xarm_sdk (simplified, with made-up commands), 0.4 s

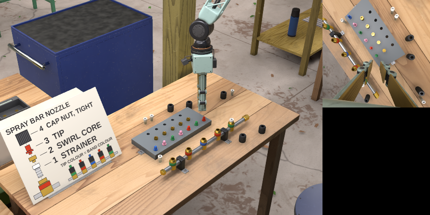R 773 10 127, -5 16 -99, 5 -99 -16, 30. Base. Camera 890 1667 1248, 3 -82 -57, -100 -4 0
arm.set_servo_cartesian([773.2, 9.5, 127.5, -170.6, 2.2, 3.2])
arm.set_gripper_position(146)
base.move(0.0, 0.0, 0.0)

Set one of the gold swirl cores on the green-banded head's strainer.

arm.set_servo_cartesian([803.9, 0.8, 113.2, -177.1, 2.6, -23.5])
base.move(0.2, 0.2, 0.0)
